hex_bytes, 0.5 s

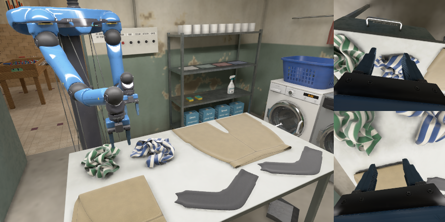R -220 464 741, 0 100 0, 94 0 33, 60. L -231 483 1104, 9 97 -23, 94 -1 33, 60. Base. Camera 1476, -1 39 92, 100 3 0

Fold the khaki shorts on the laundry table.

8008008008008008005CD8008008008008008005C7B98E6681B
